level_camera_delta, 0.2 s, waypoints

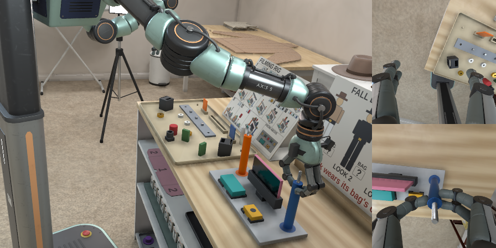R 313 512 792, 0 100 0, 46 0 -89, 17, tips 0 -17 129, 12 16 131, -12 17 131. L -62 426 1668, 0 100 0, 60 0 -80, 126, tips 0 75 145, 12 -74 147, -12 -74 147. Base. Camera 643, 3 41 91, 100 -8 0

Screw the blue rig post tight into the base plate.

R500500500500558501485t500512493i500488494m500488494 B500500500
